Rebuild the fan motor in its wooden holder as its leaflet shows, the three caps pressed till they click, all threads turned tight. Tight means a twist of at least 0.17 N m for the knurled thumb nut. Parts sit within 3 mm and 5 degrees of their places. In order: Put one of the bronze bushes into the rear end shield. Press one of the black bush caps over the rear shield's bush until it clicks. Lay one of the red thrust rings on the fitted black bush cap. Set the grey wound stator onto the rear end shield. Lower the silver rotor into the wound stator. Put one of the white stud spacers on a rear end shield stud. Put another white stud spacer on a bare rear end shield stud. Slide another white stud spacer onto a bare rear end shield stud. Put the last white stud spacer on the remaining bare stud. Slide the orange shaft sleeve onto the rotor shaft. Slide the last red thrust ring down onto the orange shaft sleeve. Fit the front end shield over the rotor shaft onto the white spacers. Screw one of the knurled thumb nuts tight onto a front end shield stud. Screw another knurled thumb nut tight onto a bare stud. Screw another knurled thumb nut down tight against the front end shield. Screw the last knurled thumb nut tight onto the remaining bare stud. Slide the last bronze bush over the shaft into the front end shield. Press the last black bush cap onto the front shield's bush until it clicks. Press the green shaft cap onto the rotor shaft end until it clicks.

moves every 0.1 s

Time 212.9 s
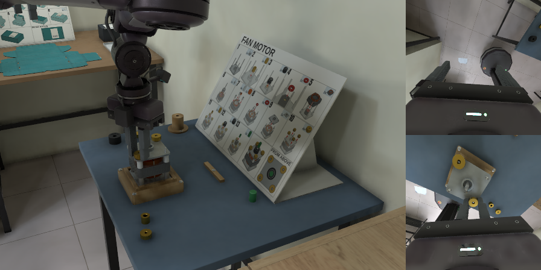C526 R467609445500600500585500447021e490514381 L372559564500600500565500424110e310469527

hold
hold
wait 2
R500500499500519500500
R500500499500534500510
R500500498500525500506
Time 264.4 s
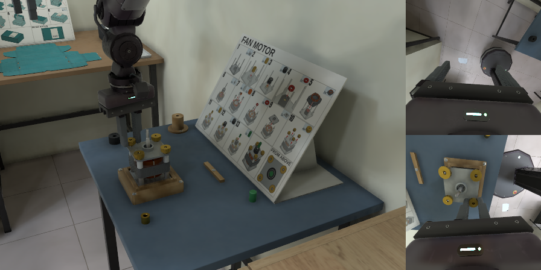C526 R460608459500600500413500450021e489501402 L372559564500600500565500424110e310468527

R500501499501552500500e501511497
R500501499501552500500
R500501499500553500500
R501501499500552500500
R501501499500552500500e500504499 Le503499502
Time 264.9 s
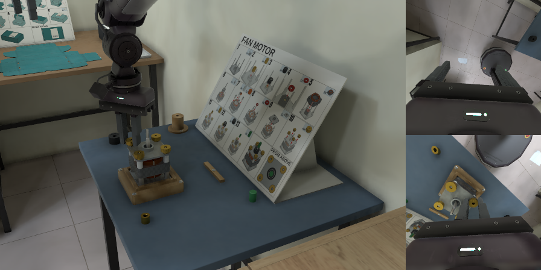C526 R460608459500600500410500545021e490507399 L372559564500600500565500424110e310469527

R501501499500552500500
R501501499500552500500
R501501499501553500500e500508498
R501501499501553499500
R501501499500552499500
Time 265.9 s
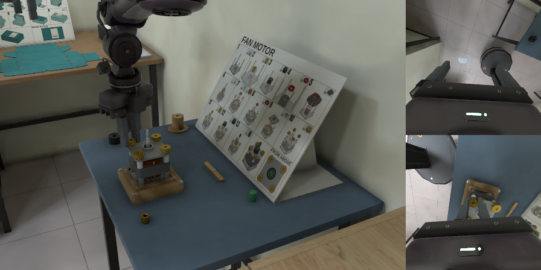C526 R460608459500600500575500566021e490513397 L372559564500600500565500424110e310468527

R501501498500553500500
R501501498500552500500e500502500
R501501498500552500500e500495503
R501501498500552500500
R500501498500552500500
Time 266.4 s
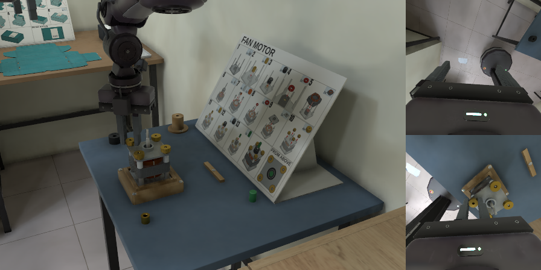C526 R460608459500600500596500474021e490513397 L372559564500600500565500424110e310469527

R500501498500549500510e500507498
R500501498500531500506
hold
hold
hold
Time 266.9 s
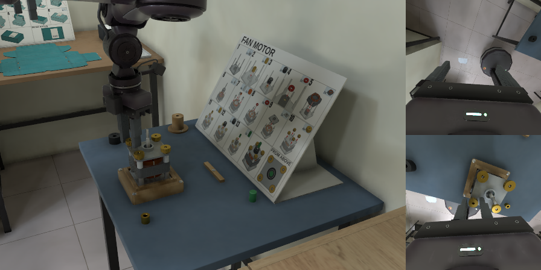C526 R460609459500600500574500433031e490515396 L372559564500600500565500424110e310468527

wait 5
R500499499
hold
hold
hold
R500499499500478500500
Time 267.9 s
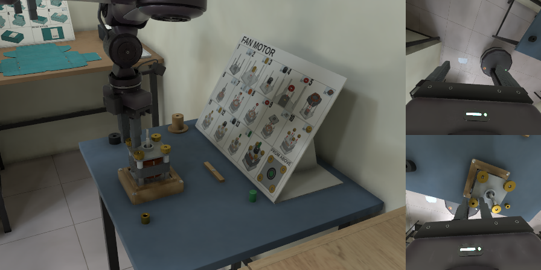C526 R460608459500600500577500437027e490515396 L372559564500600500565500424110e310468527

R500499499500455500500
R500500499500447500500e500490505
R499500499500447500500
R499499499500446500500
R500499498500446500500e500489503
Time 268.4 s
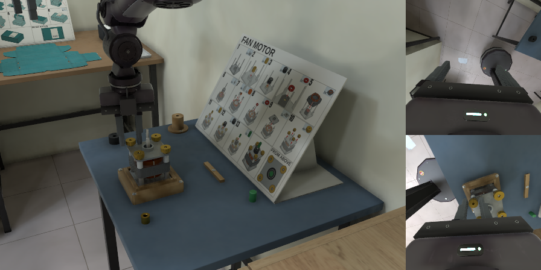C526 R460608459500600500595500532027e490510398 L372559564500600500565500424110e310468527

R500499498500446500500
R500499498500447500500
R500499499500447500500e499491505
R500499499500446500500
R499499499500446500500e498489507
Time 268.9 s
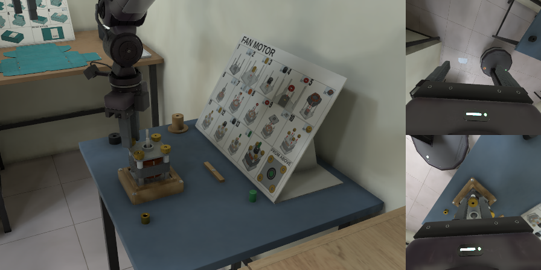C526 R460608459500600500522500597027e489505401 L372559564500600500565500424110e310469527

R499499499501447500500
R500500498501447500500e497488507
R500500498500447500500
R500499499500446500500
R500499499500446500500
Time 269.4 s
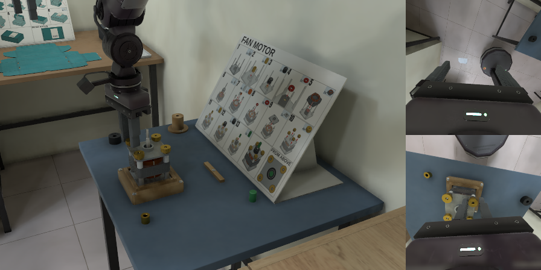C526 R460608459500600500428500570027e488498403 L372559564500600500565500424110e310468527

R500499499500447500500e499498502
R500499498500447500500
R500499498500446500500e500501501
R500499499500446500500
R500500498500447500500e500502501
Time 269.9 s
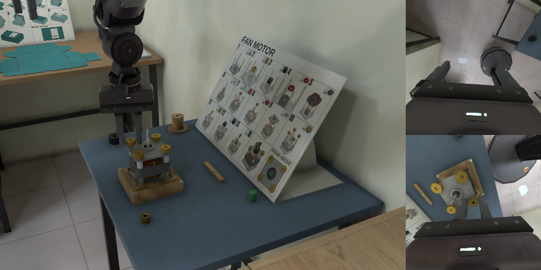C526 R460608459500600500403500475027e488496405 L372559564500600500565500424110e310468527

R500499499500447500500e500502500
R500499498500446500500
R500499499501446500500e500501500
R499500498500447500500
R500500498500451500500
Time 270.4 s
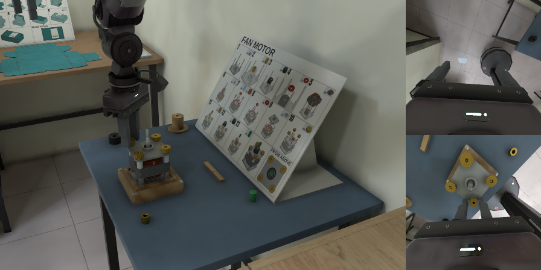C526 R460608459500600500470500405027e488496404 L372559564500600500565500424110e310468527

R500499499500469500500
R500499499500489500500
hold
R500500498500500500473
hold
hold
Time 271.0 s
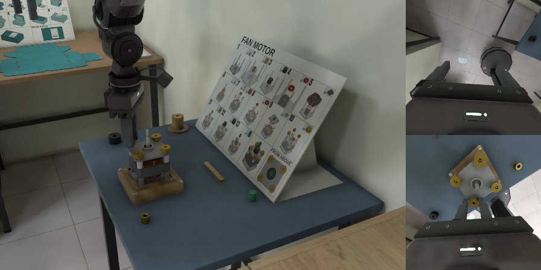C526 R460608459500600500488500401022e487494405 L372559564500600500565500424110e310468527

hold
hold
hold
R500499499500504500500
R500499499500523500500
R500499499501543500500
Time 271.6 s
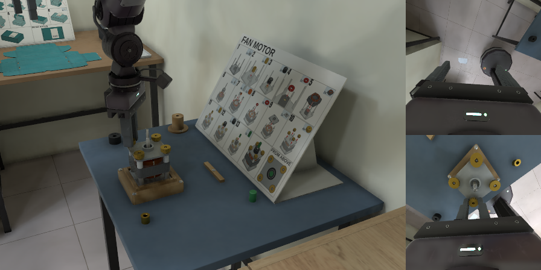C526 R460608459500600500473500404021e487496405 L372559564500600500565500424110e310468527

R500499499501552500500
R500499499500554500500
R500499500500554500500
R500499500501554500500e502511495
R500499499501553500500
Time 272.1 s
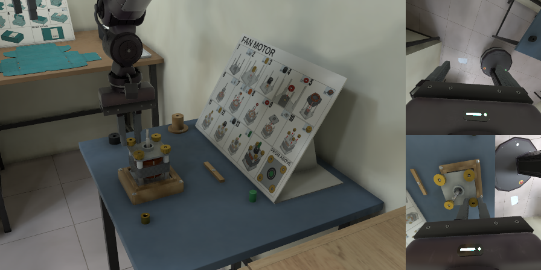C526 R460608459500600500404500472021e489503401 L372559564500600500565500424110e310469527

R500499499501553500500
R500499499500554500500e501509498 Le502499501
R500499499500554500500
R500499499500554500500
R500499499500553500500
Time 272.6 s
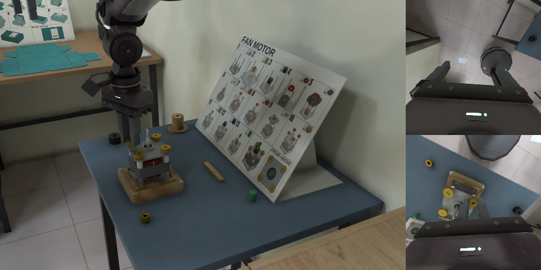C526 R460608459500600500426500567021e490509399 L372559564500600500565500424110e310469527

R500499499501553500500e500509497
R500499499501554499500
R501499499500554500500
R500499499500553500500e500502501
R501499499500553500500e500495503
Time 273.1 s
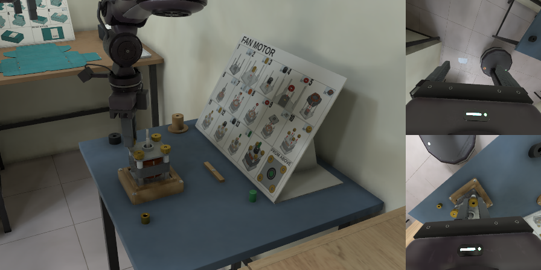C526 R460608459500600500519500598021e490513397 L372559564500600500565500424110e310469527

R501499499500554500500
R500499499500554500500e500503500
R500499499500554500500e500497502
R500499499500553500500
R500499499500553500500e500503500
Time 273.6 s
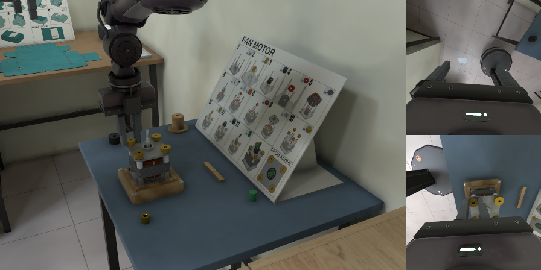C526 R460608459500600500594500535021e490513397 L372559564500600500565500424110e310468527

R500499499500554500500e500495503
R500499499500554500500
R500499499500553500500
R500499499501550500510e500507497
R500499499501531500506
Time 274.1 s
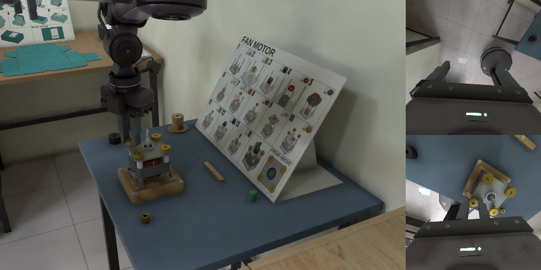C526 R460608459500600500580500440021e490514397 L372559564500600500565500424110e310468527

R500499499500511500500
hold
hold
R500500498
hold
hold
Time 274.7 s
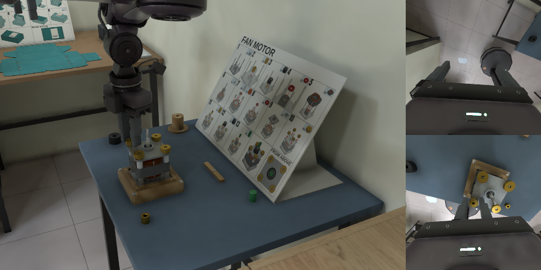C526 R461608459500600500574500433027e490515397 L372559564500600500565500424110e310468527

hold
hold
R500499499500477500500
R500499499500454500500
R500499499500447500500e500490505
R499500498500447500500
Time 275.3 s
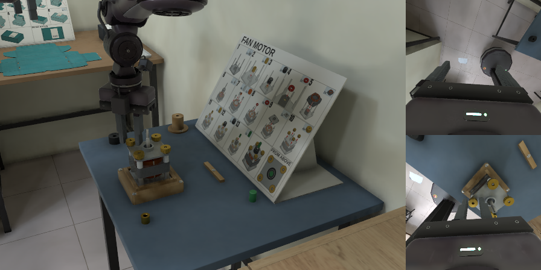C526 R461608459500600500598500481027e490512398 L372559564500600500565500424110e310469527

R499499498500447500500
R499499499500446500500e500489506
R500500499500446500500
R500500499500447500500
R500499498500447500500e499489505
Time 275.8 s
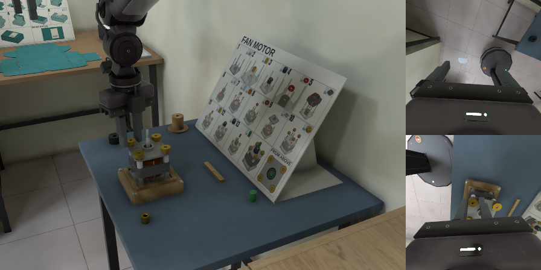C526 R460608459500600500567500574027e489507400 L372559564500600500565500424110e310469527

R500499498501446500500
R500500498500446500500
R500500498500447500500e497489508
R500499500500447500500
R500499499500446500500
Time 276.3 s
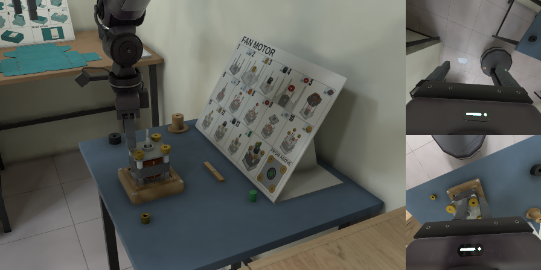C526 R461608459500600500472500596027e489500403 L372559564500600500565500424110e310469527

R500499499500446500500
R500499498500447500500
R500499498500447500500e499497502
R499500498500447500500
R499500499500446500500e500501501
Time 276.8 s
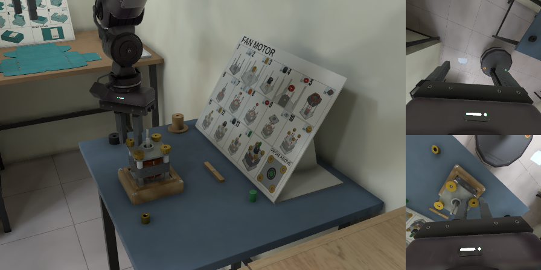C526 R460608459501600500404501526027e488497404 L372559564500600500565500424110e310469527

R500499499500446500500
R500500498500447501500e500501500
R500499499500447500500e501502499
R500500498500446500500
R500499499500446500500e500501501
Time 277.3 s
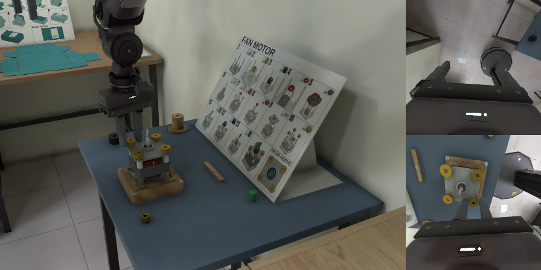C526 R460608459500600500428500431027e488496404 L372559564500600500565500424110e310468527

R500499499500447500500
R500500498500451500500
R500499499500469500500
R499499499500489500500
hold
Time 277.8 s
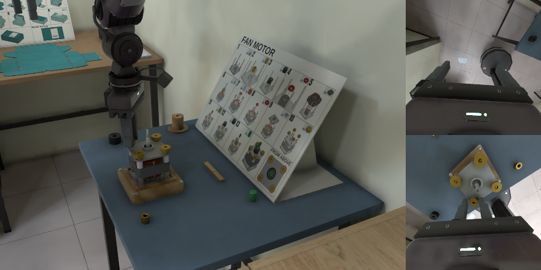C526 R460608459500600500488500401027e487495405 L372559564500600500565500424110e310468527

R500500498500500500473
hold
hold
hold
hold
hold
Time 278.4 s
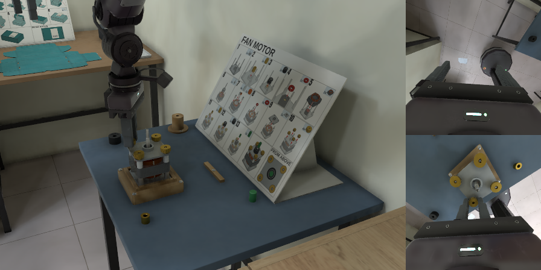C526 R460608459500600500488500401021e487495405 L372559564500600500565500424110e310468527

R500499499500504500500
R500499499501523500500
R500500499501543500500
R500500499501552500500
R500500499501553500500
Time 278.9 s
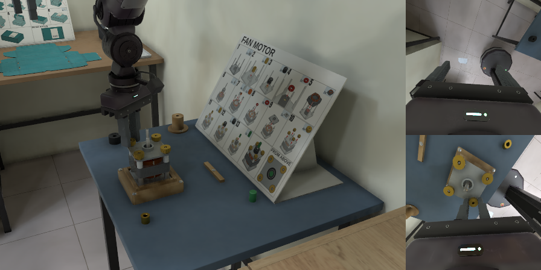C526 R460608459500600500438500422021e488499403 L372559564500600500565500424110e310468527

R500500499500553500500e502509497
R500500499500554500500
R500500499500554500500
R500500499501553500500
R500500499501553500500
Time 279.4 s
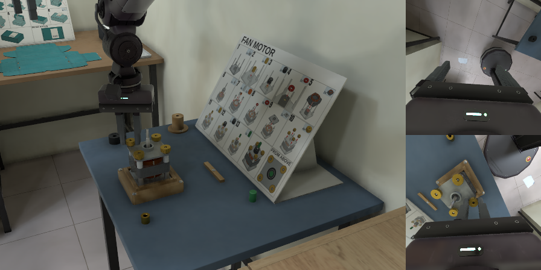C526 R460608459500600500401500512021e489505400 L372559564500600500565500424110e310468527

R500500499500554500500
R500500499500554500500e501508498
R500500499500554500500
R500500499500553500500
R500500499501553500500
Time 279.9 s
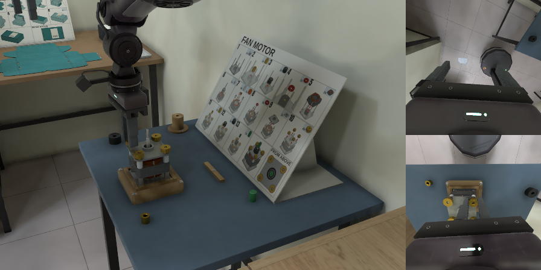C526 R460608459500600500459500591021e490511398 L372559564500600500565500424110e310469527

R500500499501554500500e500508497
R500500499500554500500e500501501
R500500499500553500500e500498502
R500500499500553500500
R500500499500554500500e500498502
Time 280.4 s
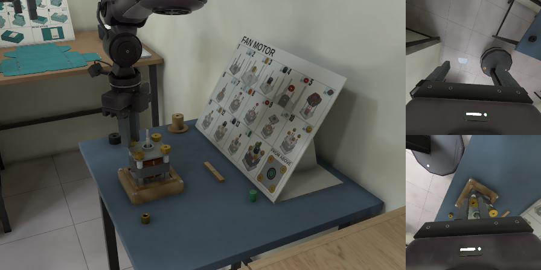C526 R460608459500600500556500583021e490513397 L372559564500600500565500424110e310468527

R500500499500554500500e500496503
R500500499500553500500
R500500499500553500500e500503500
R500500499500554500500e500498502
R500500499501554500500
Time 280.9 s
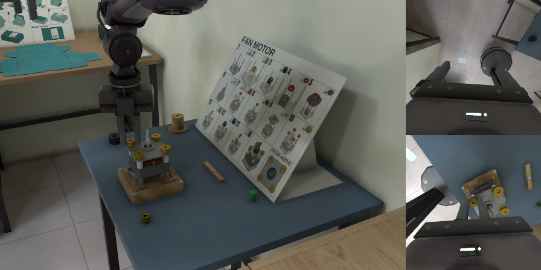C526 R460608459500600500600500506021e490512398 L372559564500600500565500424110e310468527

R500500499501554500500e500505498
R500500499500550500510
R500500499500530500506
R500500499500510500500
hold
